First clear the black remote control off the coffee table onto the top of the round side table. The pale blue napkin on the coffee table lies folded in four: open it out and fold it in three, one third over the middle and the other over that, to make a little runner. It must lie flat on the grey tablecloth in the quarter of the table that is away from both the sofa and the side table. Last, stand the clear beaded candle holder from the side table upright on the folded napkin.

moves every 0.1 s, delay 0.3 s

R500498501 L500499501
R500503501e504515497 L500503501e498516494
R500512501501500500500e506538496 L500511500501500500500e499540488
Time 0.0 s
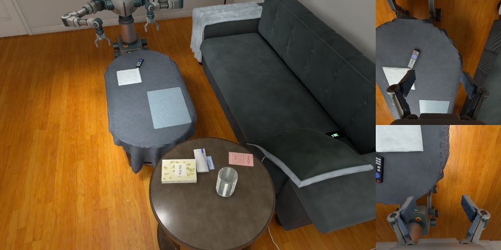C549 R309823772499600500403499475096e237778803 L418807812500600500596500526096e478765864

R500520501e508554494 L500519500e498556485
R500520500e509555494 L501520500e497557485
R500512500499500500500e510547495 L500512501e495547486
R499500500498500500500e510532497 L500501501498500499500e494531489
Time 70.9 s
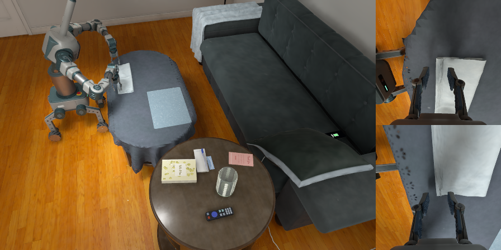C549 R351868674500600500598500521042e337805596 L331867768500600500598500521042e284805832

R492507498 L492507498
R497501499 L497502499
R499493500 L500494500
R503484503 L503484499
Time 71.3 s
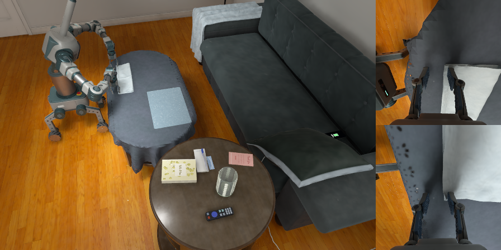C549 R346874672500600500598500521042e335807594 L326873768500600500598500521042e280808833

R506478505 L507478498
R508475507 L510474496
R509475508 L511475495e513489496
R507481507 L509481496
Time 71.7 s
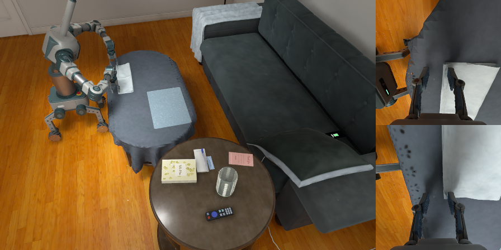C549 R347870673500600500598500521042e335806594 L326870768500600500598500521042e280807833

R504488504499500500500 L505488498
L502494499
R500497500
hold
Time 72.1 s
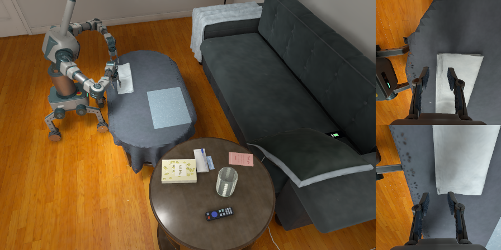C549 R350862676500600500598500521042e338803597 L331861766500600500598500521042e285803832

hold
R504494498501502500500 L499496501
R509488494501506499500 L498492502500499500500
R516478488502511498500 L497486504
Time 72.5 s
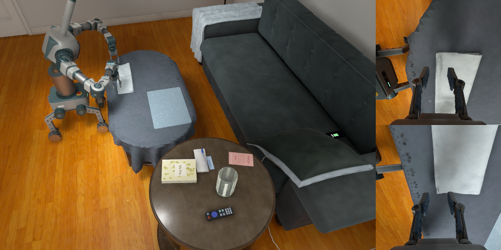C549 R351860676500600500598500521042e339802597 L331860766500600500598500521042e285803831

R523470484503515497500 L497481506500498500500
R527466482504518496500 L497478507500498500500
R529465481504519497500 L496478507500498500500
R530463480504519497500 L496477507500498500500
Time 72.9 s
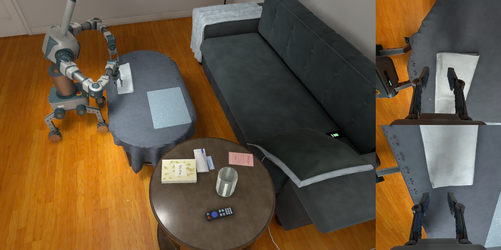C549 R356854672502600502600498509042e338800594 L331856767500600500598500522042e285801832

R530463480504519496500 L496477507500497500500
R529463480503520496500e496485493 L496477507500497500500
R530463480503520496500 L496477507500498500500
R530463480504519496500 L496478507500498500500
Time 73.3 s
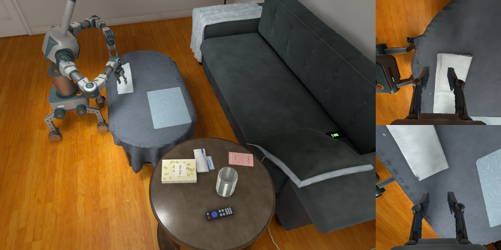C549 R369838664509599507598493480042e333793587 L329846770500600500597500526042e282797835

R529464480504519496500 L496478507500498500500e497488503
R529463479503519496500 L496477507500498500500
R530463480503519496500 L496477508500498501500
R530463481504519496500 L496477508500497501500
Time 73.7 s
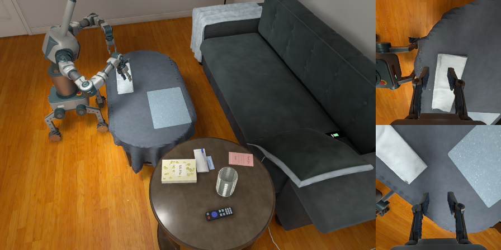C549 R381824656516598509588490454042e331787584 L328838773501600500596499529042e280793837

R529464480504519496500 L497477507500497500500
R529463480503520496500e509487509 L496478507500498500500
R529463480503520496500 L496477507500498500500
R530462481503519496500 L496477508500498500500
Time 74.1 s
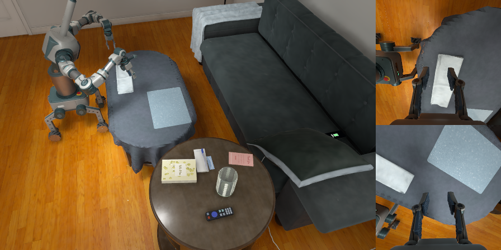C549 R396807645524597509568490427042e332783585 L327827777500600500594500533042e277787838

R530463480504519496500 L497477507500498500500
R530463480504520495500 L496478507500497500500
R530463480503520495500 L496477508500497500500e496488501
R529462481503519495500 L496477508e496485501
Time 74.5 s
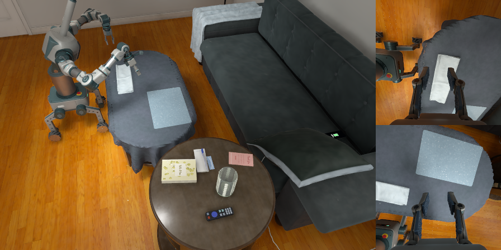C549 R410791636531595506543492410042e335777589 L325817780500600500593500536042e275783840

R529462481503519495503 L496477507500498500500e497485500
R528465481502519496503 L496479507500497500500e497488500
R526467483502518496503 L497480507e496486500
R518475488502513496500 L497485505500499500500e497488500
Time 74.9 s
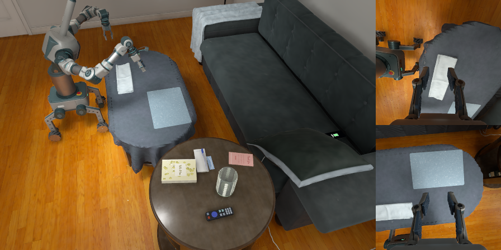C549 R423775627538593502514496401042e341769596 L324807783500600500592500539042e273778840

R511484493500508497500 L498490503500499500500e500493499
R505492497
hold
R499498500500500499500
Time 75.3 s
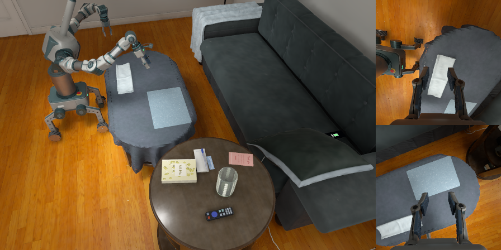C549 R432764620541591497491501400045e345759607 L323800785501600500591500542042e270772841

R499499500 L499498500
hold
B500498500
B499495501
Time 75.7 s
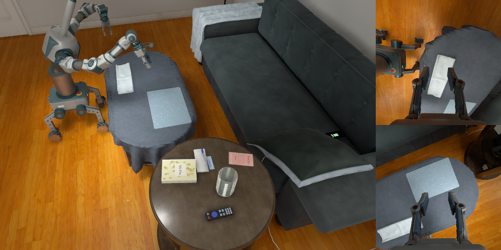C549 R434763619542591496489500401045e346758609 L323800786500600500591500542042e270771841

B498491502
B498487503
L499498498 B497483504
B496480504
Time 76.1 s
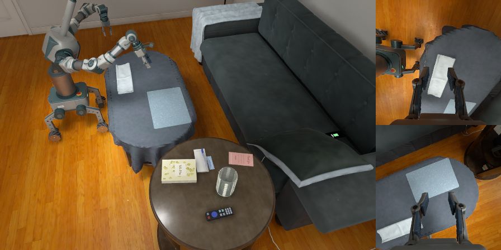C549 R434762619542591495489500401045e346758608 L323800785500600499591500542042e270771840

B496477505
B496474506
B495470506
B494467507
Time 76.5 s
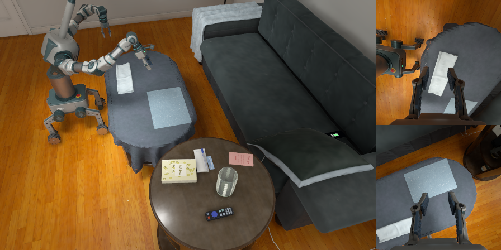C549 R435763613542591496491500400045e347758602 L322800778500600500590500543042e269771833

B494463508
B493460508
B493457509
B492455510
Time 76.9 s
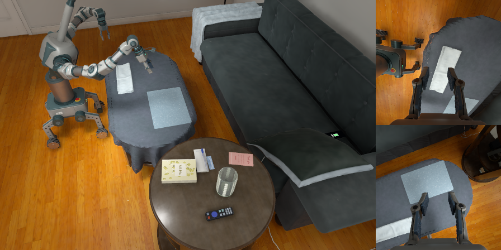C549 R438762604542591497493500400045e350758591 L322800766500600500589500545042e267771821

B492452510
B491449511
B491446512
B491443512
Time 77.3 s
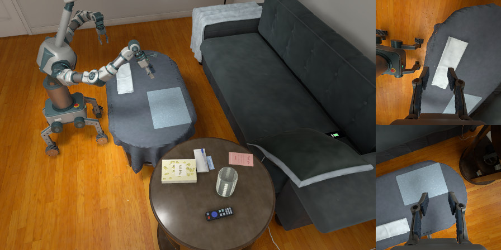C549 R443763590542591498496500400045e355758576 L322800749500600500588500548042e266771803

B490441512
B490440513
B490438513
B489435514
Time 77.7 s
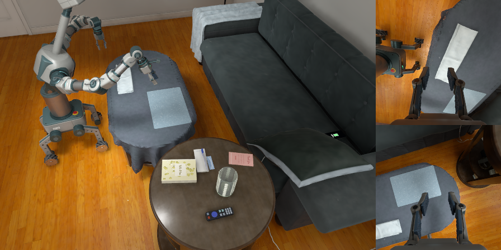C549 R449762574542591500499500400045e361758556 L322800728501600500586500551042e264771780

B489434514
B489432514
B488430515
B488429515
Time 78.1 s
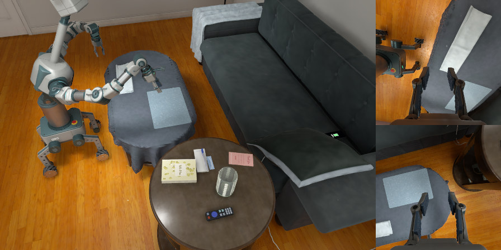C549 R456763555542591501504500400045e369758534 L323800704500600500584500554042e263771754

B488429515
B488428516
B488427516
B488427515
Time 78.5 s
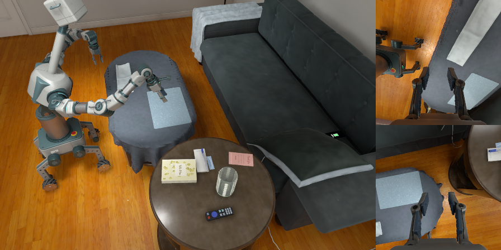C549 R466762534542591503508500400045e380758510 L326800676501600500581500558042e264771725

B488426516
B488426516
B488426515
B488426515
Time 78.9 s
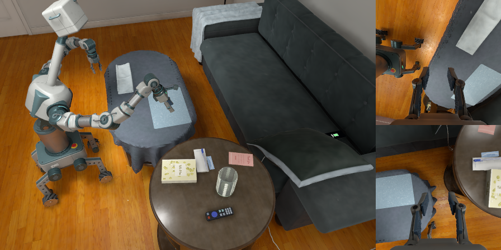C549 R476762513542591505513500401045e392758485 L330800649501600500579500562042e265771694

B488426516
B488427516
B488428515
B488429515
